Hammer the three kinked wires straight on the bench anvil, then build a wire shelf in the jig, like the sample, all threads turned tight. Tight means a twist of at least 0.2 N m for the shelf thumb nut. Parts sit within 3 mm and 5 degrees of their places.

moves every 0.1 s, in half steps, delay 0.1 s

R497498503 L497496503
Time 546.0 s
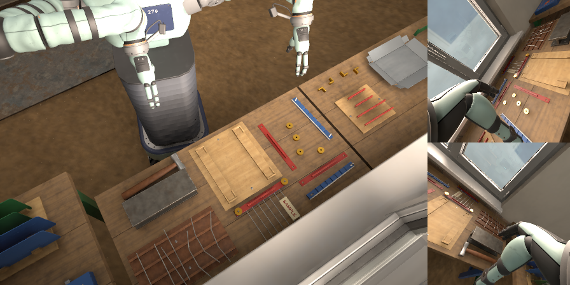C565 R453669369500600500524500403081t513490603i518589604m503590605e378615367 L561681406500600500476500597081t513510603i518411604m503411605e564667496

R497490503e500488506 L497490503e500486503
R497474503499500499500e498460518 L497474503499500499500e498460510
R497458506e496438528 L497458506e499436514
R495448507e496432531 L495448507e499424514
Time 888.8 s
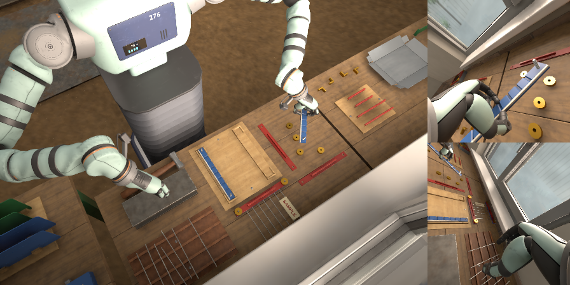C565 R458688302500600500592500460029t512511605i512568606m505537562e363655311 L580729385500600500402500522010t515477591i515447592m505462553e564659461

L475496487500536500500
L474494486499536501500
L474496486499536501500e504484502
L474496486500536500500e506484497
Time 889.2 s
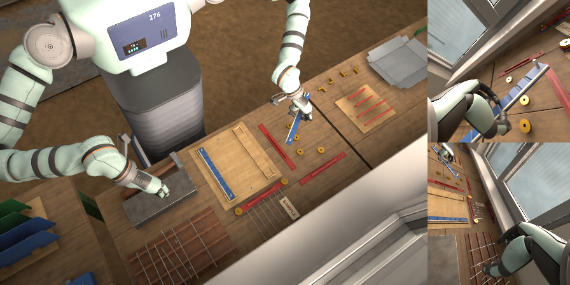C565 R458688302500600500592500460029t512511605i512568606m505537562e363655311 L574729382500600500413500548010t515477591i515447592m505462553e564657462

L475496485500538500500
L475496485499538501500
L474496486499536501500
L474496486500536500500
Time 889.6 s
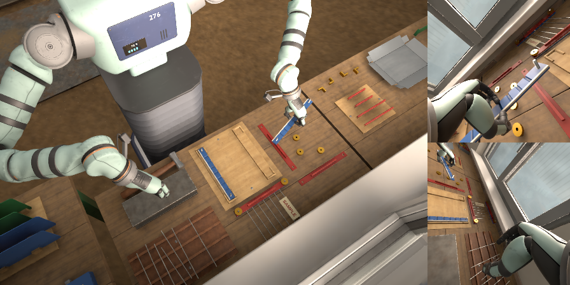C565 R458688302500600500592500460029t512511605i512568606m505537562e363655311 L568729378500600500433500574010t515477591i515447592m505462553e565653462

L474496486500536500500
L475496487500536500500
L477496486499536501500
L474496486499536501500
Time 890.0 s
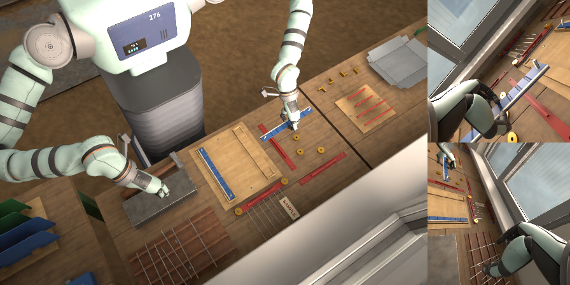C565 R458688302500600500592500460029t512511605i512568606m505537562e363655311 L563729375501600500453500588010t515477591i515447592m505462553e566652461

L474494486500538500500
L475496487500538500500
L477496486500536500500
L474496486500536500500
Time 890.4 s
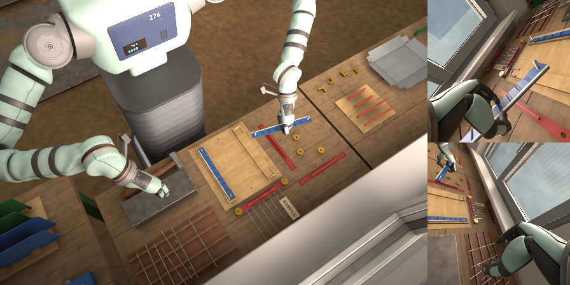C565 R458688302500600500592500460029t512511605i512568606m505537562e363655311 L558729372500600500480500598010t515477591i515447592m505462553e567650458

L474496486500536500500
L474496486500536500500
L474496486500538500500
L474496486500538500500e509472451
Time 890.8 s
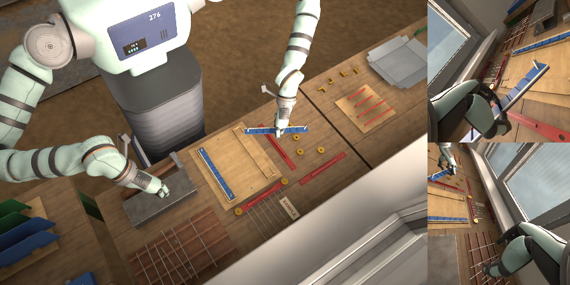C565 R458688302500600500592500460029t512511605i512568606m505537562e363655311 L553729368500600500507500600010t515477591i515447592m505462553e569647452

L474496486500538500500e510468448
L475496485500536500500e507476451
L474496486500536500500e504488456
L474496486500538500500
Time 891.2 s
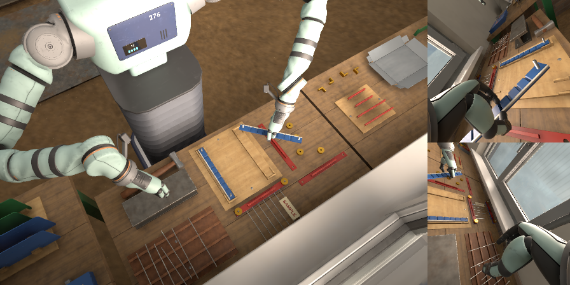C565 R458688302500600500592500460029t512511605i512568606m505537562e363655311 L547729364500600499538500592010t515477591i515447592m505462553e571640440

L474496486500538500500
L472496487500538500500
L471496486500538500500
L474496486500536500500
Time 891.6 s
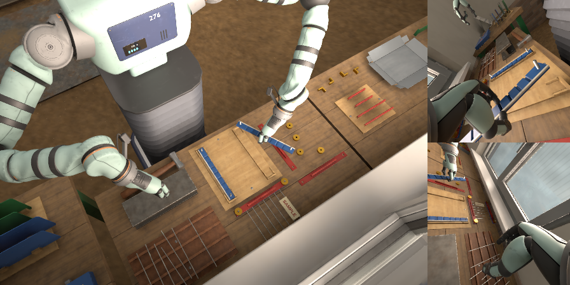C565 R458688302500600500592500460029t512511605i512568606m505537562e363655311 L541729361500600500563500577010t515477591i515447592m505462553e570644435

L474500486500536500500
L474506486500534500500
L479524489500528500500
L486542494500520500500
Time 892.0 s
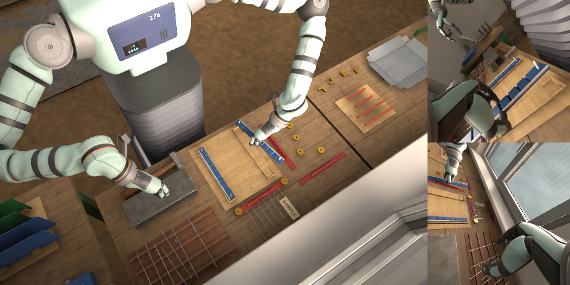C565 R458688302500600500592500460029t512511605i512568606m505537562e363655311 L536731357500600500582500558010t515477591i515447592m505462553e568651429

L493546498
L499544501500502500500
L499542501
L499536501
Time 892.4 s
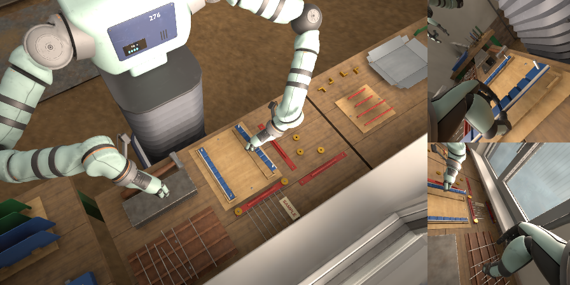C565 R458688302500600500592500460029t512511605i512568606m505537562e363655311 L535742357499600500585500552010t515477591i515447592m505462553e565660426

L499518501e493510493
hold
hold
hold
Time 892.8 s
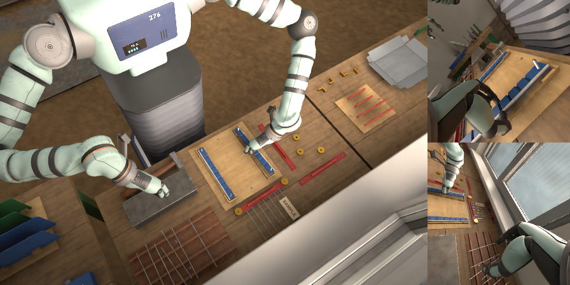C565 R458688302500600500592500460029t512511605i512568606m505537562e363654311 L534746357500600500585500552010t515477591i515447592m505462553e565661425

hold
L500500500501502504500
L500500500502504509500
L500500500501504510500
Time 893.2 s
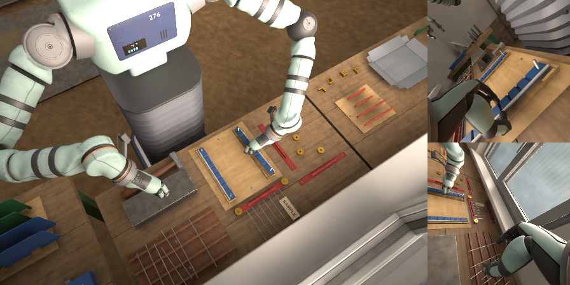C565 R458688302500600500592500460029t512511605i512568606m505537562e363654311 L534747357497600501586502551010t515477591i515447592m505462553e564661425

L497500500501504510500
hold
hold
hold
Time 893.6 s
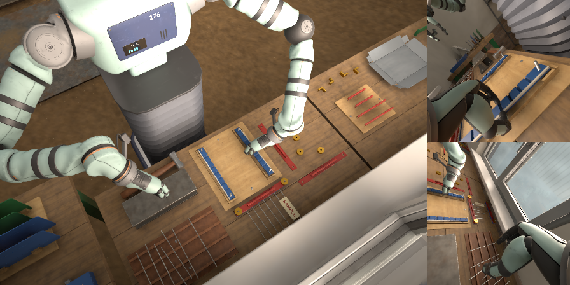C565 R458688302500600500592500460029t512511605i512568606m505537562e363654311 L534747356492600502587506549010t515477591i515447592m505462553e563664425

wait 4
L501496501
hold
hold
hold
L503492503
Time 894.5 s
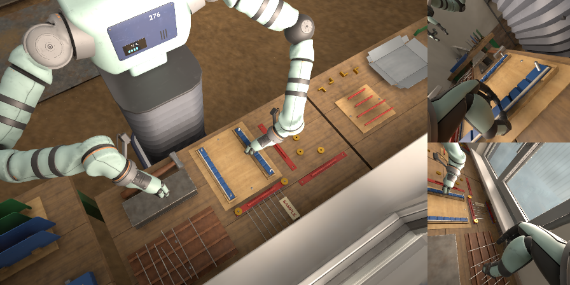C565 R458688302500600500592500460029t512511605i512568606m505537562e363654311 L534747356492600502587506549010t515477591i515447592m505462553e563664425

L504490504
L501492504
L500494503
hold
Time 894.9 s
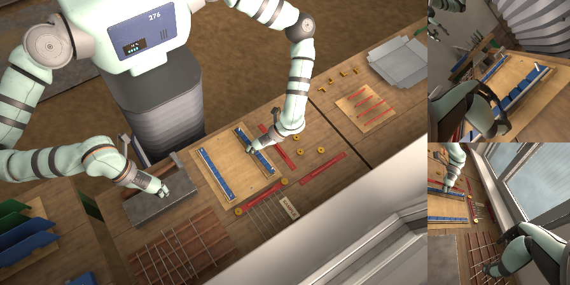C565 R458688302500600500592500460029t512511605i512568606m505537562e363654311 L535746357492600502587506550010t515477591i515447592m505462553e564663425

hold
Lt499493497i502509495
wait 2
L497498500506502500500
L496498498510504499500
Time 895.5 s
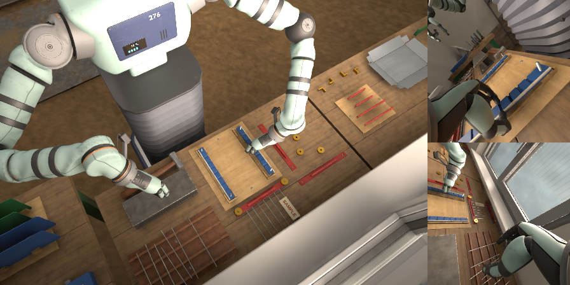C565 R458688302500600500592500460029t512511605i512568606m505537562e363654311 L535746357492600502587506549010t514477591i515447592m505462553e563663424

L494498497510504499500
L494498497508504500500
hold
hold
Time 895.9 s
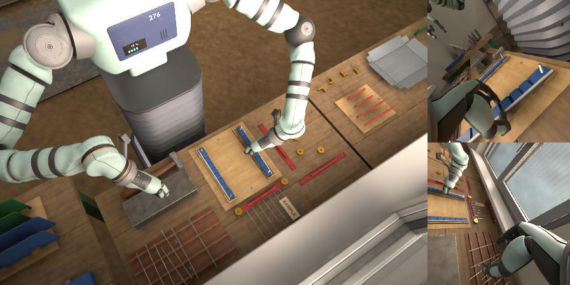C565 R458688302500600500592500460029t512511605i512568606m505537562e363654311 L534747356492599509588503547009t514477591i515447592m505462553e562663421

L497496503
hold
hold
hold
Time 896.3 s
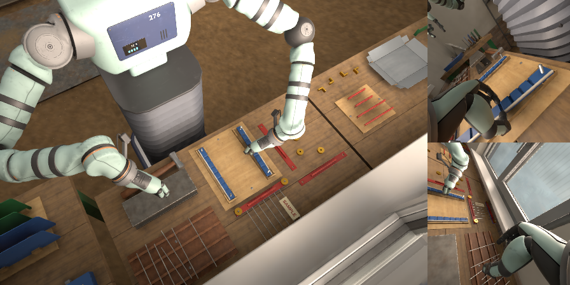C565 R458688302500600500592500460029t512511605i512568606m505537562e363654311 L534747356492599510588503547009t514477591i515447592m505462553e562663421

L499496501503498497500
L499496501507494493500
L499496501508492490500
L498496504508492490500
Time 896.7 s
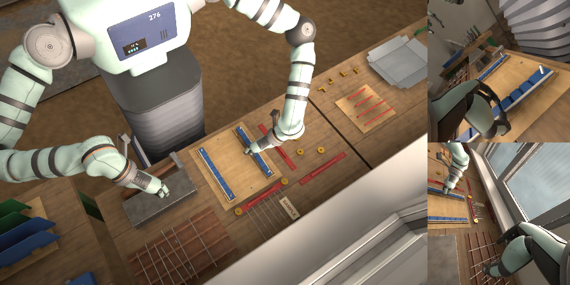C565 R458688302500600500592500460029t512511605i512568606m505537562e363654311 L534747357496599514586497550009t514477591i515447592m505462553e563662420

L497498503505494493500
L499502501503496497500
L499504501501498499500
L499506501
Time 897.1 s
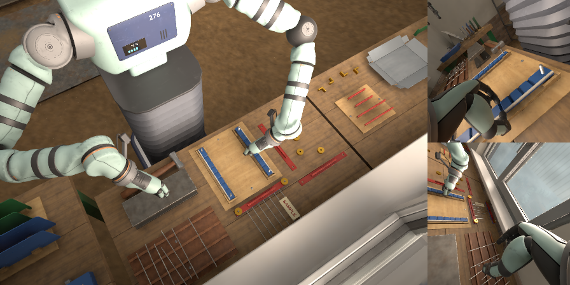C565 R458688302500600500592500460029t512511605i512568606m505537562e363654311 L534747357498599516585493553009t514477591i515447592m505462553e563661419

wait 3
L500498503
hold
hold
L501488504
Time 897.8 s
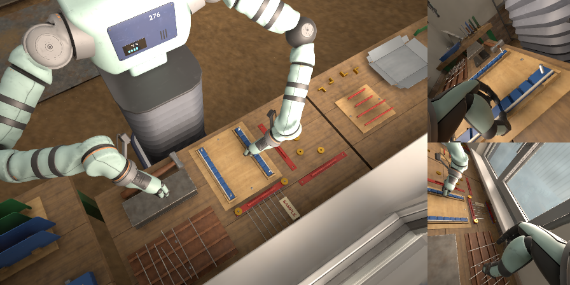C565 R458688302500600500592500460029t512511605i512568606m505537562e363654311 L534748357499599516584492553010t514477591i515447592m505462553e563661418

L504480504
L503484503
hold
hold
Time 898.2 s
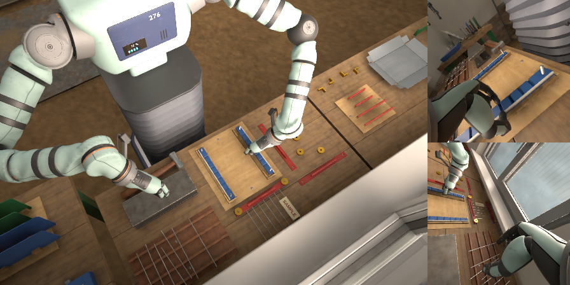C565 R458688302500600500592500460029t512511605i512568606m505537562e363654311 L535746357499599516584492553010t514477591i515447592m505462553e564660419

L500496500
hold
hold
hold
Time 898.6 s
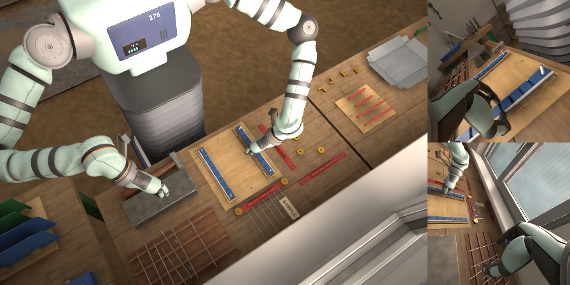C565 R458688302500600500592500460029t512511605i512568606m505537562e363654311 L535746357499599516584492553010t514477591i515447592m505462553e564660419

L496498498503500500500
L495500494
hold
L497496500501498499500t501493496i501508496
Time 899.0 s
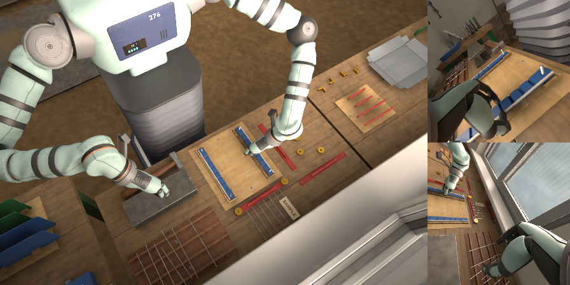C565 R458688302500600500592500460029t512511605i512568606m505537562e363654311 L534746356499598518585492553010t514477591i515447592m505462553e563660418

L499496501
hold
hold
L498500504
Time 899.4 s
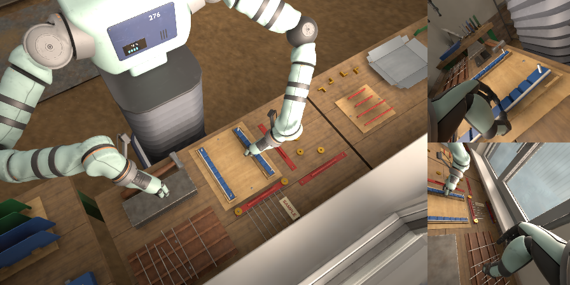C565 R458688302500600500592500460029t512511605i512568606m505537562e363654311 L534746356499598518584491553010t515477591i515447592m505462553e563660418

L498504504
L499508501
L499508501e495504491
hold
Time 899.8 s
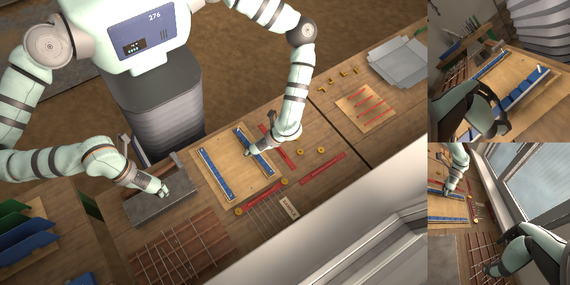C565 R458688302500600500592500460029t512511605i512568606m505537562e363654311 L534748356499598518584491554010t515477591i515447591m505462553e563660417

hold
hold
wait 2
L499500501
L499498501
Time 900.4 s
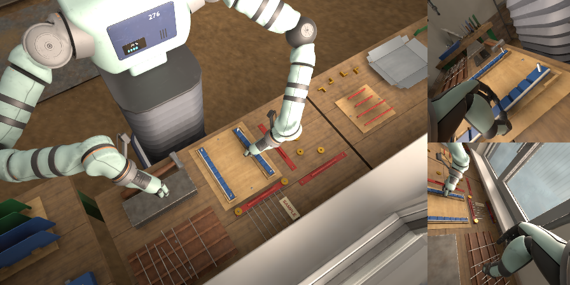C565 R458688302500600500592500460029t512511605i512568606m505537562e363655311 L534748356499598518584491553010t515477591i515447591m505462553e563660417

L499496501500502500500
L499494501500504500500
L499494501500506500500
L499494501500508500500
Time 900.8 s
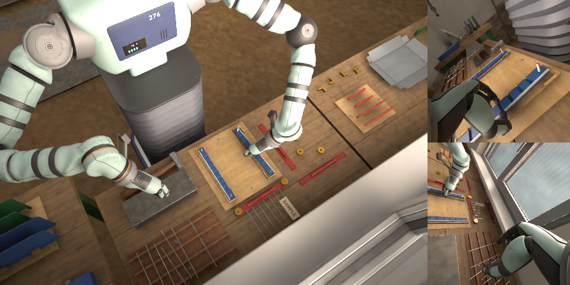C565 R458688301500600500592500460029t512511605i512568606m505537562e363654311 L534747356499598518586491551010t515477591i515447592m505462553e562660417

hold
hold
L500496503
hold
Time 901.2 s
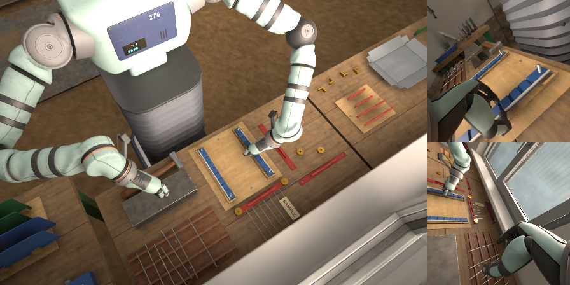C565 R458688302500600500592500460029t512511605i512568606m505537562e363654311 L534747356500598518587491549010t515477591i515447592m505462553e562660416

hold
L499496501
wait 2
L499496501501502504500
L500498500503502506500
L500500500503502503500
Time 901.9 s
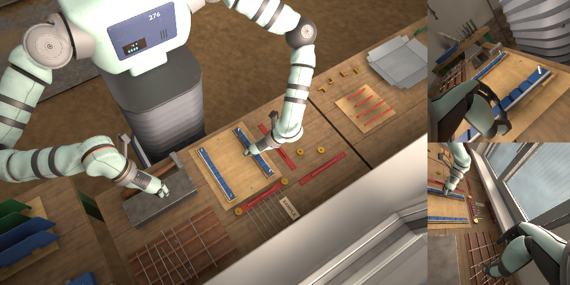C565 R458688302500600500592500460029t512511605i512568606m505537562e363654311 L534747356498598519587493548010t515477591i515447592m505462553e562661416

L499502501
L499504501
L500504503
L500502503
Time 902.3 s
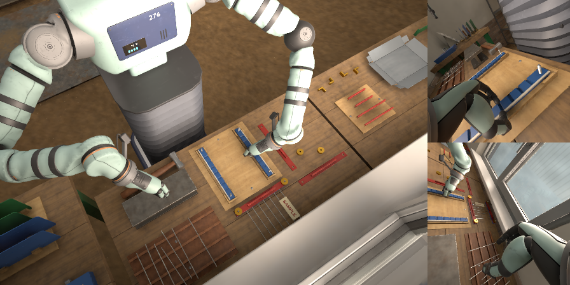C565 R458688302500600500592500460029t512511605i512568606m505537562e363654311 L534748356497598520588492548010t515477591i515447592m505462553e561662415

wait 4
Lt500497498i501505498
Lt499500500i500501500
Lt500501500i500499500
Lt500502500i500498500
L499498501t500503500i500497500
Lt500504500i500497500
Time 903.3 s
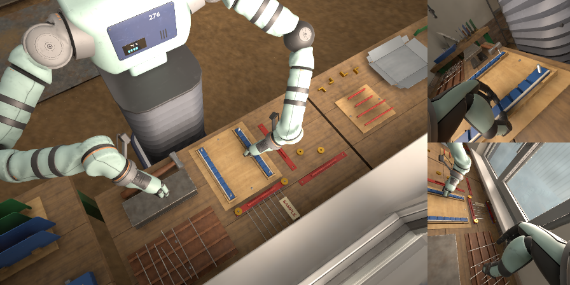C565 R458688302500600500592500460029t512511605i512568606m505537562e363654312 L534749356498598520588492548012t515479591i515445592m505462553e561662415

Lt499505500i499494500m500501503
Lt499503500m500501506
Lm500501506
Lm500500505
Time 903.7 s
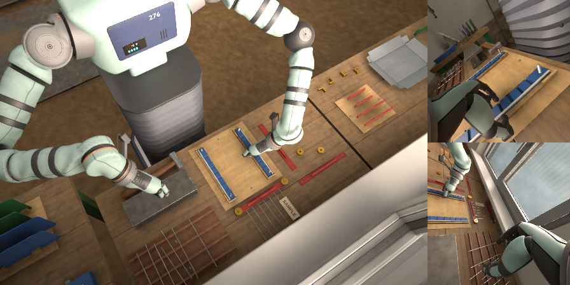C565 R458688302500600500592500460029t512511605i512568606m505537562e363654311 L534749356498598520588492548019t514483591i514439592m505464557e561662415

L499484501m500500504
L499460501
L500432503
L500408503e525440513
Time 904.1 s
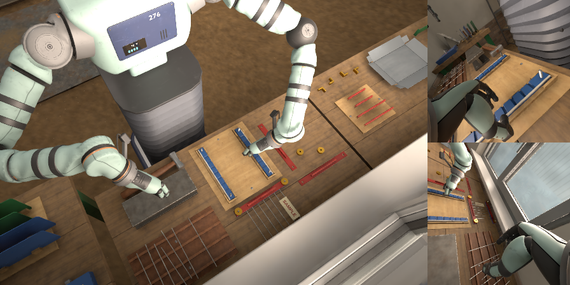C565 R458688302500600500592500460029t512511605i512568606m505537562e363654311 L534741356498598520588492548019t514483591i514439592m505464562e564657417

L499398501e524432511
L499396501e518438511
L499408501e512446511
L499428501
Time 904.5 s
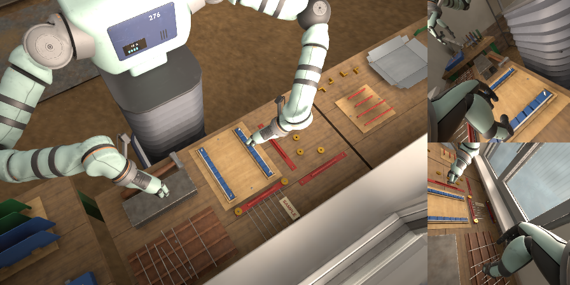C565 R458688302500600500592500460029t512511605i512568606m505537562e363654311 L534719356498598520588492548019t514483591i514439592m505464562e568642420

L500456503
L499480501
L499494501
hold
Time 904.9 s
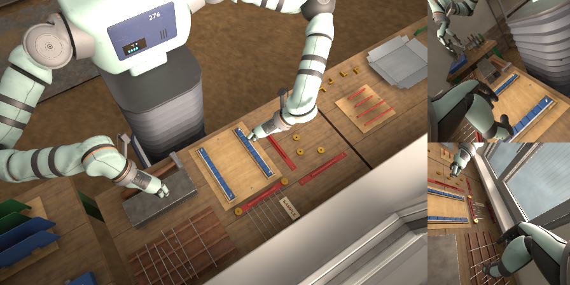C565 R458688302500600500592500460029t512511605i512568606m505537562e363654311 L534714356498598520588492548019t514483591i514439592m505464562e569639421

hold
B500504500
B500516500
B500532500
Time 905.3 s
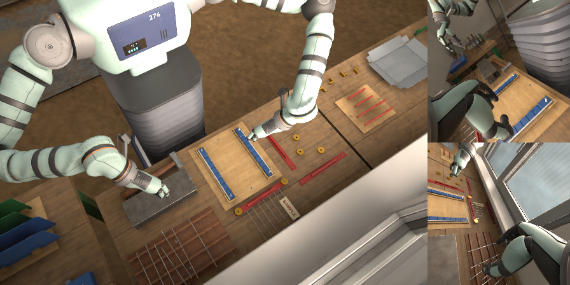C565 R458688302500600500592500460029t512511605i512568606m505537562e364654312 L535714357498598520588492548019t514483591i514439592m505464562e569639422

B500544500
B500548500
B500545500
B500534500
